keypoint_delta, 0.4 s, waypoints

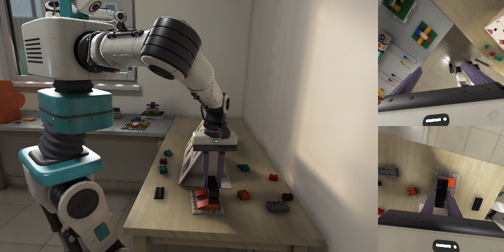R 83 375 666, 1 100 0, -100 1 -4, 30. L -368 49 1346, 0 100 0, 72 0 -70, 128. Base. Camera 445, 1 27 96, 100 -3 0

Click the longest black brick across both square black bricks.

R500516500470501499530500501 L500500500 B500500500
